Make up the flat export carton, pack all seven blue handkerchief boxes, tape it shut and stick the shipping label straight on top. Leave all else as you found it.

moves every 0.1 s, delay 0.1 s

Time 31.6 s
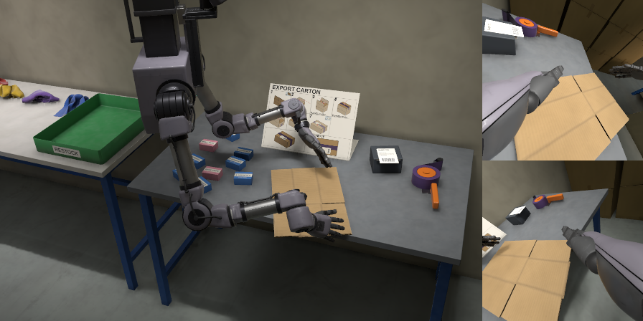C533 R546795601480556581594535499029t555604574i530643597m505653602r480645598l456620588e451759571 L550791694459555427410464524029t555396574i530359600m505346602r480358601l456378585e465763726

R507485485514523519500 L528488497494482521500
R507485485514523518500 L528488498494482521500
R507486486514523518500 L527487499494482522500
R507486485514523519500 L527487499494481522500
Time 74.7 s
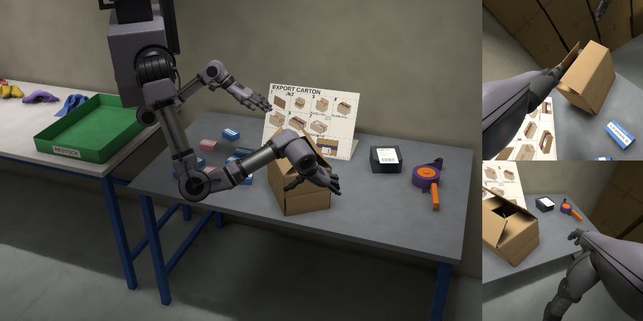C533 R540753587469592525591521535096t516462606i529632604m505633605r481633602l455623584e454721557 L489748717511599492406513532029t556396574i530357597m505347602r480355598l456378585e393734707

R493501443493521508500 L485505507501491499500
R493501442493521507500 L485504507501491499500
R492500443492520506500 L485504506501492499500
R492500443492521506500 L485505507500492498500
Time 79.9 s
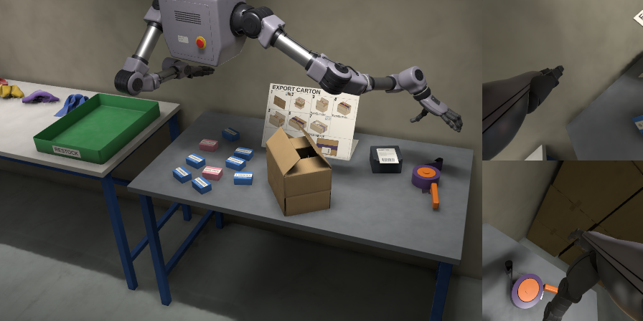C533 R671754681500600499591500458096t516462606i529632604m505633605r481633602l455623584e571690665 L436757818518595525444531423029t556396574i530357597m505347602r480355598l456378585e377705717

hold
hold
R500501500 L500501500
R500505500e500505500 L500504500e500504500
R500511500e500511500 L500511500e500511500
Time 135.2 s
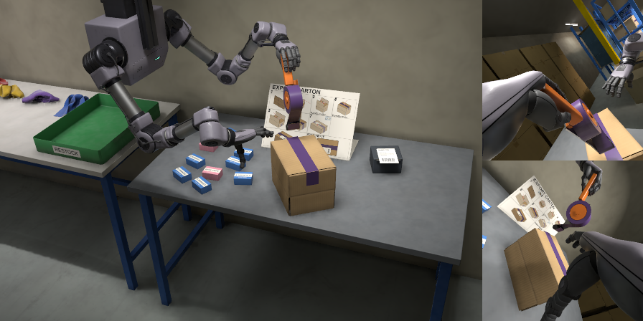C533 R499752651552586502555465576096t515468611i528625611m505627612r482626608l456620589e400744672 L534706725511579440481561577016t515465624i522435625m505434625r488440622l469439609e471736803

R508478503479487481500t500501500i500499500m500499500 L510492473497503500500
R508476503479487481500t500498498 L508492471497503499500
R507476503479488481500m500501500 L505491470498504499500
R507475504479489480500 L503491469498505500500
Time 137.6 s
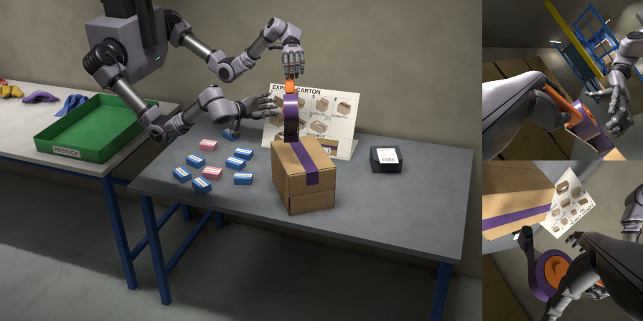C533 R524715657600499497504537593096t515469611i528624611m505625612r482626609l456619589e414736676 L532694681497578437502563578016t515465624i522435625m505434625r488440622l469439609e475715758

R520500499t500501502i500500501m500498502r500497502l500499501
R512500499t500504505i500497503m500495504r501494504l501497504
Rt500505505i500496504m500495504r501494504
Rt500505503i499494504m500495504r501495504l501496504
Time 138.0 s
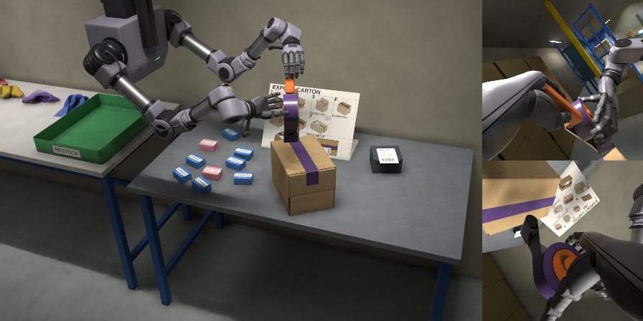C533 R529715656600499496504537593096t515471615i528623613m505622615r482622612l457617591e417733676 L532694681497578437502563578016t515465624i522435625m505434625r488440622l469439609e475715758

R500500500t500503502i499494504m500495504r500496503l501495504
R501500500t500502501i499494504m500495504r500496503l501495504
Rm500494503r501495503l501495503
Rt500501500m500494504r500495503l501495503 L500499500
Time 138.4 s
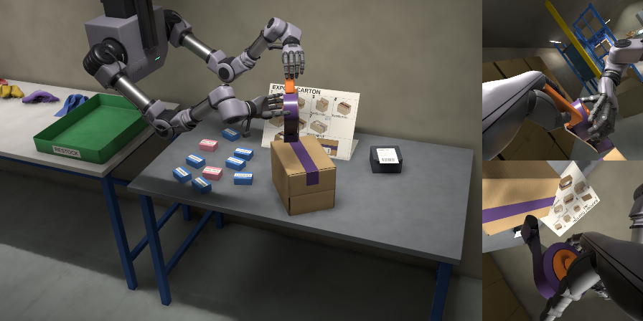C533 R530716656600499496504537593096t515476618i527616618m505616620r483616616l459608599e418733676 L532694681497578437502563578016t515465624i522435625m505434625r488440622l469439609e475715758

Rt500503500i500501499m500494503r500496503l501495504
Rt500504502m500500499r500496503l501495503
Rt500504502m500501499r500496503l501496502
Rt500504502m500501499r501494503l500498501
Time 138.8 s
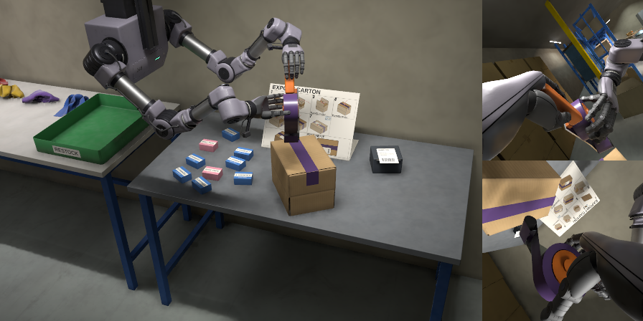C533 R530715656600499496504537593096t515480619i527617618m505614621r484610620l461600604e418733676 L532694681497578437502563578016t516465624i522435625m505434625r488440622l469439609e475715758

Rt500502501r501494502
Rt500504502r500498500
Rt500505503
Rt500506503
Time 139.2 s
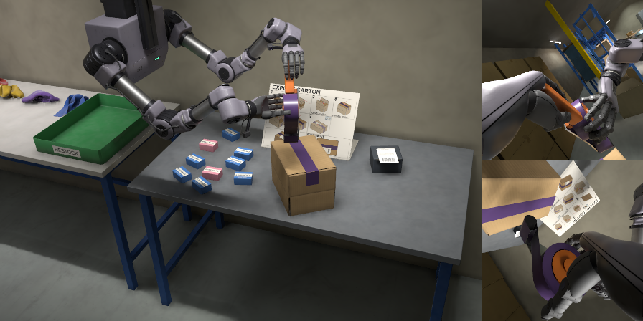C533 R530715656600499496504538593096t516483621i527617617m505614621r484608621l461600604e418733676 L532694681497578437502563578016t516465624i522435625m505434625r488440622l469439609e475715758

Rt500505502r500501500
Rt499506502l499504498
Rt499514503i500494502m500495501l499506496
Rt500528504i499487505m500490502r500499500
Rt501540503i499482506m500486503r500498500
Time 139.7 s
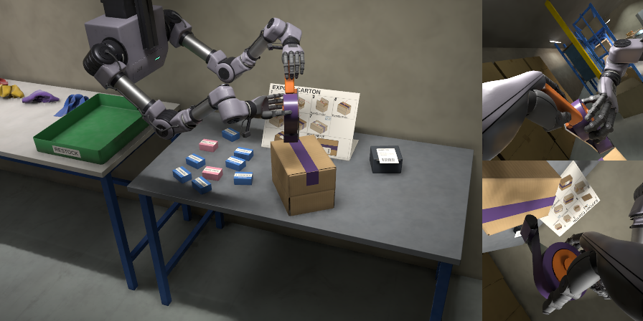C533 R530715656600499496504537593096t515490624i527616618m505615621r484610620l460603602e418733676 L532694681497578437502563578016t516465624i522435625m505434625r488440622l469439609e475715758

Rt500535502i499484505m500485503r500496501
Ri499484505r500493502
Ri499485504r501492502
Ri500485504
Ri500485504
Ri500486504m500484502
Ri500486504
Ri500486504
Ri500486505
Rt499532502i500486505r500492502
Ri500486505
Ri500485504
Ri500485504
Ri500486504
Ri500487504
Ri500487504
R501499501i500487504
Ri500487504r500492502 Lt506466484m500512494
Ri500487504
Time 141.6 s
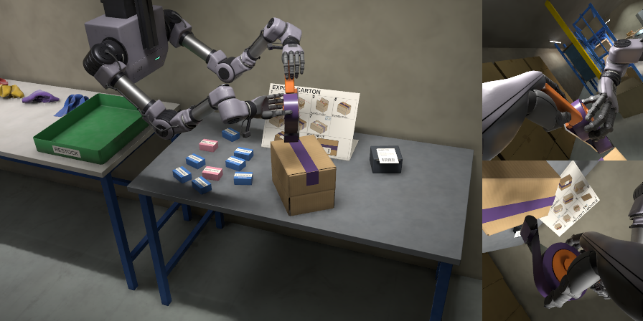C533 R530715656600499496504537593096t515495625i527611619m505613621r484608620l460603603e418733676 L532694681497578437502563578016t516465624i522435625m505434625r488440622l469439609e475715758

Ri500487504
Ri500487504
Ri500487504 Lt503482493i499510497m500506497
Ri501487504 Lt500499500i500500501m500500501
Rt499532501i501488504 Lt500501500i500499500m500499500r500499500l500499500
Rt499532502i501488504r500491502
Ri501487505 Lt501499499i500499499m500499499r500498500l500498500
Ri501487505 Lt501499499i500498500m500498500r500498500l500498500
Ri501486505 Lt501503499i500495500m500495500r500495500l499495500
Rt499531502i501486504 Lt500510500i501492500m500492500r499490500l498491500
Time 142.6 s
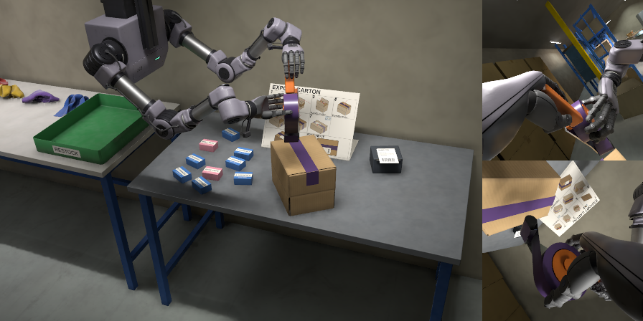C533 R530716656600499496504537593096t515495625i527613619m505613621r484608620l460603602e418733676 L532693681497577437502563577023t515470624i522432625m505432625r488438622l468436609e475715758

Ri501486504r500491503 Lt500515500i501490500m500490500r499490500l498489500
Ri501486504r500491503 Lt500514500i501490500m500489500r499489500l498489500
Ri501487504r500491502 Lt500508500r499491500l498492500
Ri501487504r500495501 Li500498500m500497500
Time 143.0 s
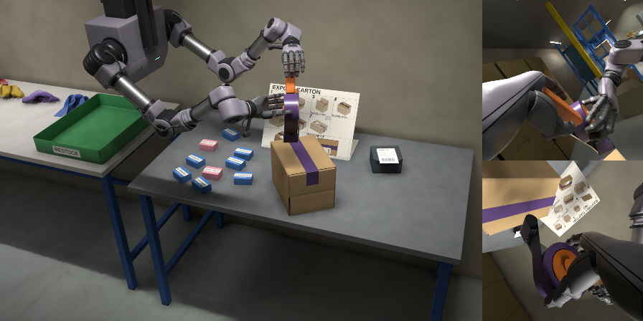C533 R530715657600499496504538593096t515495625i527612619m505613621r484608621l460603602e418733676 L532693681497577437502564577051t516485624i523420625m505419625r487423622l465422609e475715758

Ri501487504m499484503r500495501 Li500501500m500501500
Ri501487504r500492502 Lm500502500
Ri501487504r500491502 Lm500502500
Ri501487504r500491502
Ri501487504r500491502
Rt500530502i501487504r500491503
Ri501487504r500490503
Ri501488504r500491502
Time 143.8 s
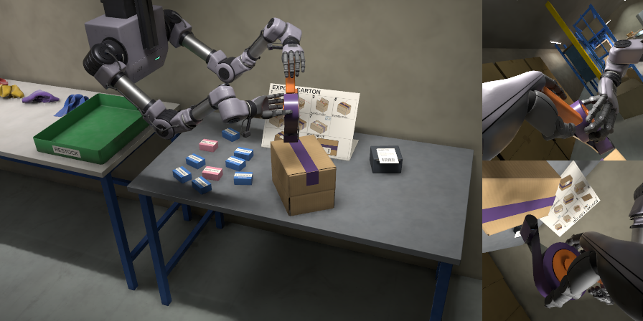C533 R530715656600499496504538593096t515496625i527612619m505613622r484608621l460604602e418733676 L532693681497577437502563577051t515486624i523421625m505420625r486421622l465420609e475715758

Ri501488504m499484502r500494501 L500497502
Ri501488504m499484502r500494501 L501492506
Ri501487504m499484502r500491502 L501483514
Ri501487504m499483502r500490503 L502473522
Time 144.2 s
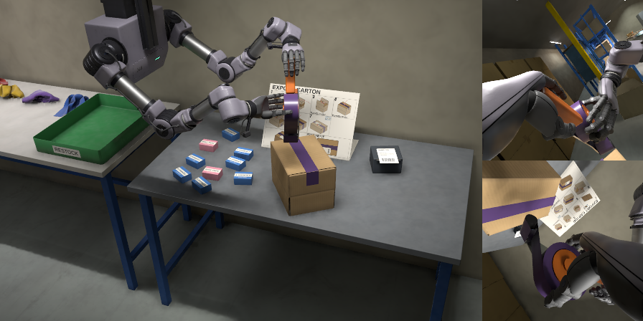C533 R530715656600499496504538593096t515495625i527612619m505613622r484608620l460604602e418733676 L532691683497577437502564577051t515486624i523421625m505420625r486421622l465420609e477715760

Ri501488504m499483502r500490503 L503467527
Ri501488504m499484502r500491502 L503464529
Ri501488504m499484502r500494502 L502468526
Ri501488504m499484502r500493502 L502476519
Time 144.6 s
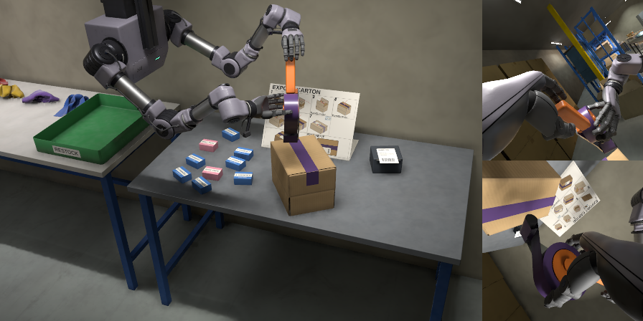C533 R530715656600499496504538593096t516495625i527612619m505613622r484608621l460604602e418733676 L533678694497577437502563577051t515486624i523421625m505420625r486421622l465420609e483710766

Rt499529502i501488504m499483502r500493502 L501486511
Ri502488504m499483503r500493502l500501499 L500495504
Ri502488504m499483503r500493502 L500499501
Ri502488504m499483502r500493502
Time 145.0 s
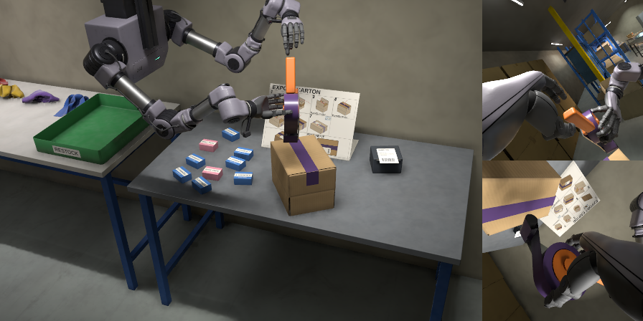C533 R530715656600499496504538593096t516495625i527612619m505613622r484608621l460604602e418733676 L533673698497577437502563577051t515486624i523421625m505420625r486421622l465420609e484708768

Ri502488504m499483502r500493502
R500501498502501502500i502488504m499483502r500493502
R499505494504503505500i502488504m499483502r500493502
R498511488508507510500i502488504m499483502r500493502
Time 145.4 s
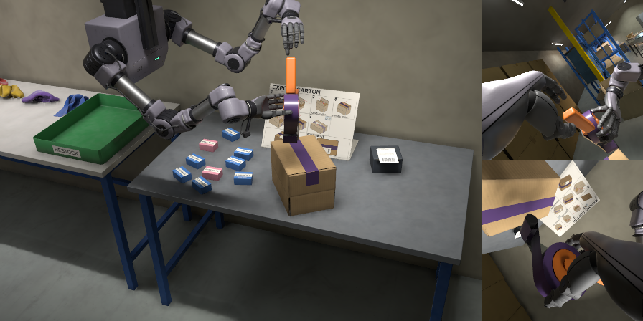C533 R530716656600501495504536593096t516495625i527612619m505613622r484608621l460602603e418733676 L533673698497577437502563577051t515486624i523421625m505420625r486421622l465420609e484708768

R497516482512511515500i502488504m499483502r500493502
R496520479515515518500i502488504m499483502r500493502
R494522476518517520500i502488504m499483502r500492502
R492521475519519520500i502488504m499483502r500492502
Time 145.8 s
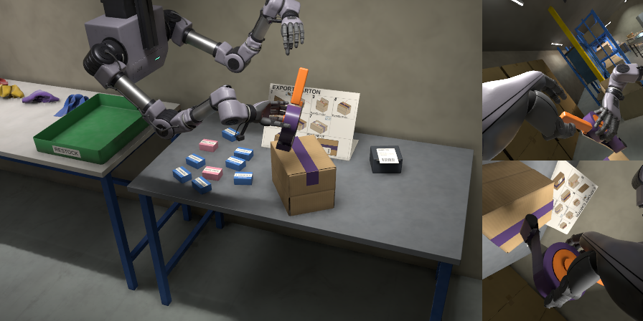C533 R528724648595525481514522597096t516495625i527612619m505613622r484608621l460602603e418732675 L533673698497577437502563577051t515486624i523421625m505420625r486421622l465420609e484708768

R490519475518520519500i502488504m499483502r500492502
R489518475518521518500t499529502i502488504m499483502r500493502
R489517476518522517500i502488504m499483502r499493502
R488515476518523516500i502488504m499483502r499493502
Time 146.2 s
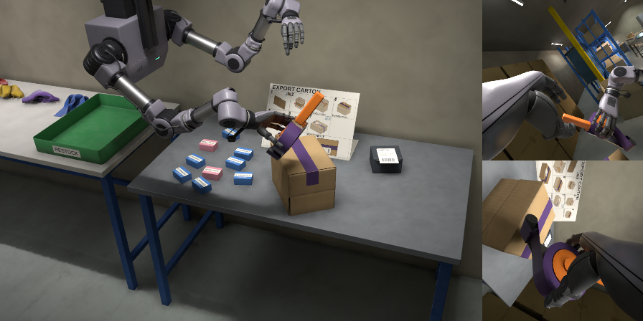C533 R523734637576556467537504593096t515495625i527612619m505613622r484608621l460602603e418731673 L533673698497577437502563577051t515486624i523421625m505420625r486421622l465420609e484708768

R487514477517524515500i502488504m499483502r499492502
R486512479517525513500i502488504m499483502r499492502
R486511479517525512500i502488504m499483502r499492502
R486509479516526511500i502488504m499483502r499492502
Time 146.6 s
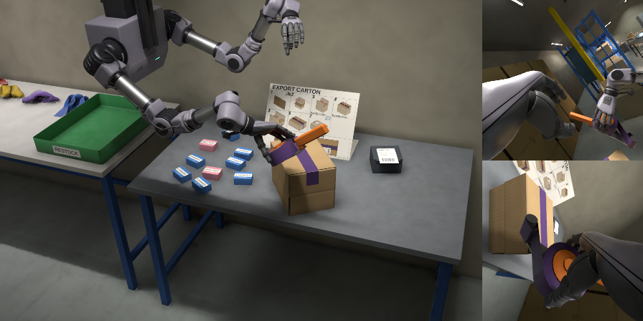C533 R517741628549578462567494574096t515495625i527612619m505613622r484608621l460602603e419729671 L533673698497577437502563577051t515486624i523421625m505420625r486421622l465420609e484708768

R486508479515527510500i502488504m499483502r499492502
R485506480514528509500i502489504m499483502r499492502
R485505481514528507500i502489504m499483503r499492502
R486503481513529506500i502489503m499483502r499492502
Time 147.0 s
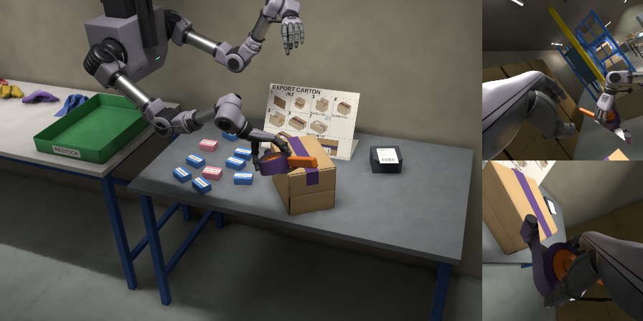C533 R510745619522592466591494542096t515495625i527612619m505613622r484608621l460602603e419727669 L533673698497577437502563577051t515486624i523421625m505420625r486421622l465420609e484708768

R487503480513530505500i502488503m499483502r499492502
R488501481512530504500i503489503m499483502r499492502
R487500480511530503500i503489504m499483502r499492502
R487499480510531502500i503489504m499483502r499492502
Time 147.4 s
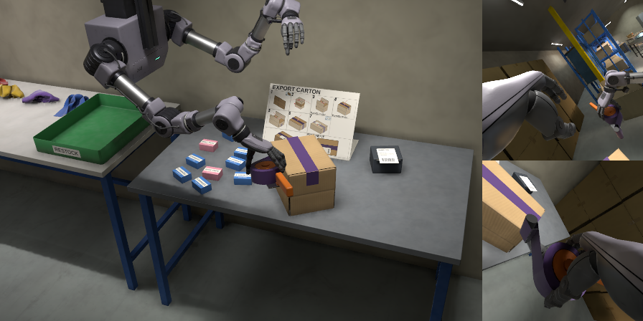C533 R504747611503598479600497499096t515495625i527611619m505613622r484608621l460603603e419726667 L533673698497577437502563577051t515486624i523421625m505420625r486421622l465420609e484708768

R487499480509532500500i503489504m499483502r499492502
R489497481507531499500i503489503m499483502r499492502
R490496481506530498500i503489503m499483502r499492502
R492496484505525498500i503489503m499483502r499492502
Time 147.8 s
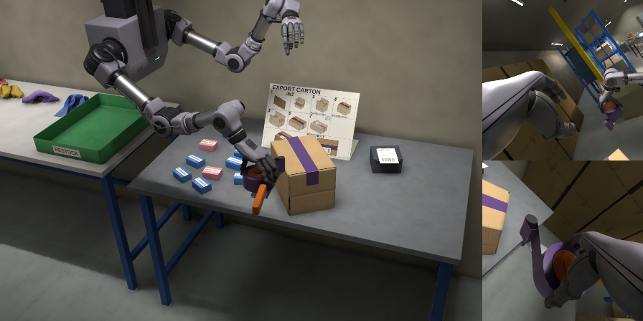C533 R499747604496600492590501456096t515495625i527611619m505613622r484608621l460603603e419724665 L533673698497577437502563577051t515486624i523421625m505420625r486421622l465420609e484708768

R494497488503518498500i503490504m499483502r499492502
R496498493501510499500i503490504m499483502r499492502
R498498497500505500500i503489504m499483502r499491502
R500498499i503489503m499483502r499491502
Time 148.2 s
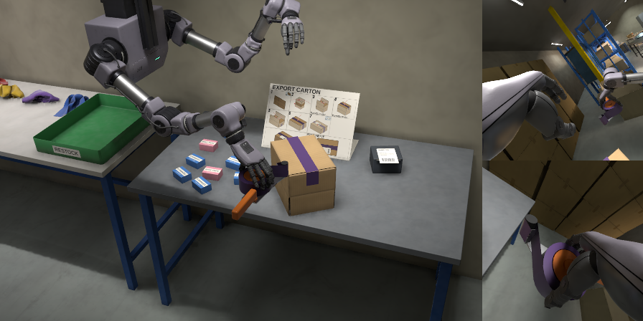C533 R496747600497600498577501437096t515495625i527612619m505613622r484608621l460603603e420723664 L533673698497577437502563577051t515486624i523421625m505420625r486421622l465420609e484708768

Ri503489503m499483502r499491502
Ri503489503m498483502r499492502
Rt500529502i503490503m498483502r499492502
Ri503490503m498483502r499492502
R500497500i503490503m498483502r499492502
Ri503490503m498483502r499492502
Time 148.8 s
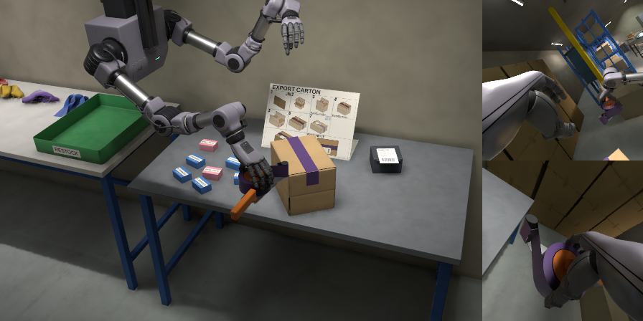C533 R496746600496600498577502436096t515495625i527611619m505613622r484608621l460603602e420723664 L533673698497577437502563577051t515486624i523421625m505420625r486421622l465420609e484708768

Ri503490503m498483502r499492502
Ri503490503m498483502r499492502
Ri503490503m498483502r499492502
Ri503490503m498483502r499492502
R500502499i503490503m498483502r499492502e500503500 L500503500e500503500
R500507499i503490503m498483502r499492502e500508500 L500508500e500508500
R500514500i503490503m498483502r499492502e500515500 L500515500e500514500
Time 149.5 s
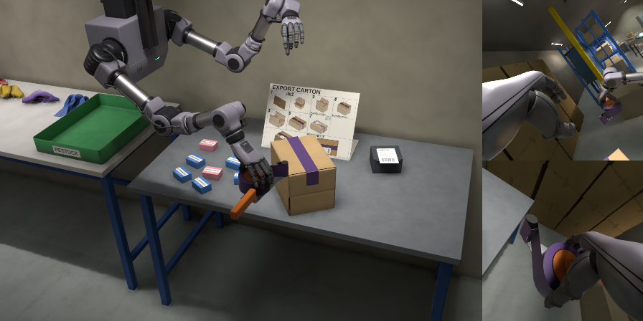C533 R496746600496600498577501436096t515495625i527611619m505613622r484608621l460604602e420723664 L533673698497577437502563577051t515486624i523421625m505420625r486421622l465420609e484708768

R500518500i503490503m498483502r499492502e500519500 L500520500e500519500
R501524500i503490503m498483502r499492502e499523500 L501525500e499524501
R500524499i503490503m498483502r499492502e499523500 L500526500e499524501
R500522500t501529502i503490503m498483502r499492502e499522500 L500524499e500523500
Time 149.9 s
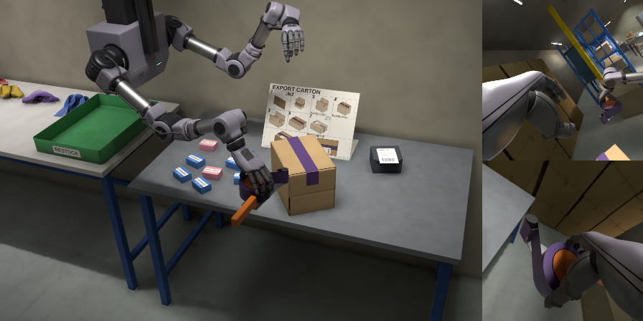C533 R496756600496600498577502436096t515495625i527611619m505613622r484608621l460604602e420733664 L533683698497577437502563577051t515486624i523421625m505420625r486421622l465420609e484719768

R500519499i503490503m498483502r499492502e500521500 L500521499e500521500
R501520500i504490503m498483502r499492502e500521500 L500520500e500520500
R501519499t500529502i504490503m498483502r499492502e500521500 L500520500e501521500
R500519500i504490504m498483503r499492502e500521500 L500520500e501520500
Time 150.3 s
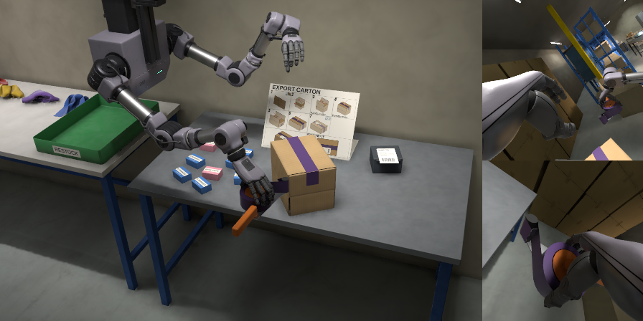C533 R496764600496600498577502436096t516495625i527611619m505613622r484608621l460604602e420740664 L533691698497577437502563577051t515486624i523421625m505420625r486421622l465420609e484726768

R500518499i504490504m498483503r499492502e500521500 L501520499e501520500
R500520500i504490503m498483502r499492502e500521500 L500521500e500521500
R501518500i504489503m498483502r499492502e500520500 L500520500e500520500
R501519500i504490503m498483502r499492502e500521500 L500521500e500520500
